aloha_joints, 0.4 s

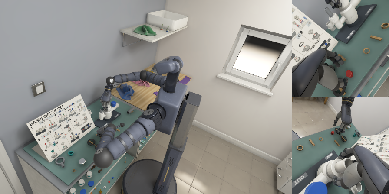R joints 74 30 -83 82 107 -66 -58, 525 -48 152, 0 -1 -100, -21 98 -1, 46, tips 14 16 124, 24 78 125, 7 77 124, -10 40 63, -21 39 57. L joints 61 68 -97 131 26 -47 56, 397 189 73, 0 0 -100, -87 50 0, 39, tips 15 -20 124, 24 -74 125, 6 -74 126, -10 -40 66, -21 -39 59. Torso joints 724. Base. Camera -96 983 1131, 23 -79 -57, -92 -37 14
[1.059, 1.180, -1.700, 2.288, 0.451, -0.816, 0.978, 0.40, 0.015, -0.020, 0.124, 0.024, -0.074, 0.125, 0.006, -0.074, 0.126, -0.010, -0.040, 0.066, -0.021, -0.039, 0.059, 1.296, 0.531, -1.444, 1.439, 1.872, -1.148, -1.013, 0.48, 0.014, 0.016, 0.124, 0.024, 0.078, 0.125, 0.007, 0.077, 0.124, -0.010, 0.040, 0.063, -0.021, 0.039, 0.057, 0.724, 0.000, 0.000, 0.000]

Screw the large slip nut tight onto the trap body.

[1.057, 1.180, -1.700, 2.287, 0.449, -0.815, 0.979, 0.41, 0.015, -0.020, 0.124, 0.024, -0.073, 0.125, 0.006, -0.074, 0.126, -0.010, -0.040, 0.066, -0.021, -0.039, 0.059, 1.343, 0.666, -1.571, 1.763, 1.360, -0.826, 0.009, 0.32, 0.016, 0.033, 0.121, 0.023, 0.068, 0.124, 0.006, 0.069, 0.123, -0.010, 0.040, 0.059, -0.020, 0.040, 0.054, 0.724, 0.000, 0.000, 0.000]
